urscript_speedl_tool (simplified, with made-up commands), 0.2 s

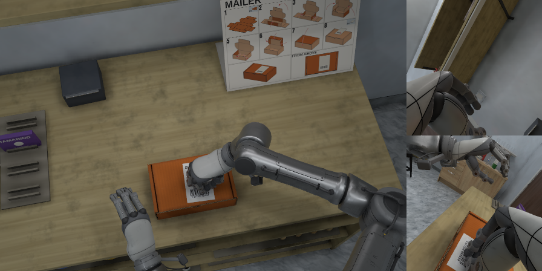R -7 1211 382, -12 99 -12, -97 -14 -18, 0, tips 16 36 132, 24 51 135, 6 52 134, -11 55 131. L -198 1101 318, -53 36 77, -1 90 -43, 30, tips 15 -27 134, 25 -74 136, 7 -73 135, -11 -74 131. Base. Camera 1298, 0 91 41, 100 0 0

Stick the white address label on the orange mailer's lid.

right: speedl(in_tool([0.005, 0.009, -0.055, 0.00, 0.00, 0.00]), a=5)
right: rq_move(250)
right: set_thumb([0.000, 0.006, 0.001])
right: set_index([0.000, 0.000, 0.000])
right: set_middle([0.000, 0.000, 0.000])
right: set_ring([0.000, 0.000, 0.000])
left: speedl(in_tool([0.001, 0.000, 0.002, 0.00, 0.00, 0.00]), a=5)
left: rq_move(181)
left: set_thumb([0.000, 0.000, 0.000])
left: set_index([0.000, 0.000, 0.000])
left: set_middle([0.000, 0.000, 0.000])
left: set_ring([0.000, 0.000, 0.000])
set_base([0.000, 0.000, 0.00])
